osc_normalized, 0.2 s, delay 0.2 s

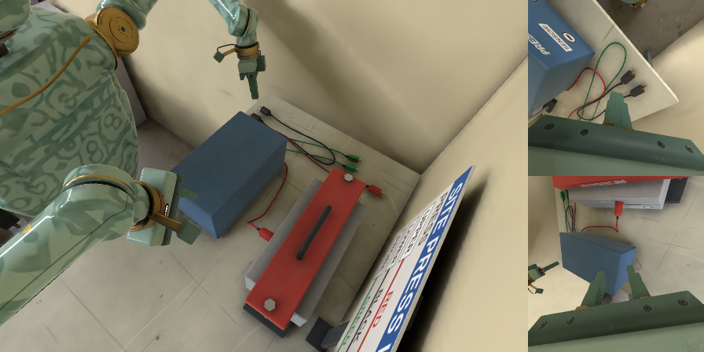R 459 -61 253, 8 49 -87, 19 -86 -47, 38. L 379 413 116, 26 -17 -95, -28 93 -24, 0. Base. Camera 672 -232 742, -19 51 -84, 91 40 3

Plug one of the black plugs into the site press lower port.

[0.000, 0.000, 0.000, 0.000, 0.000, 0.000, 0.30, -0.016, 0.003, -0.063, 0.088, 0.007, -0.151, 0.73, 0.000, 0.000, 0.000]
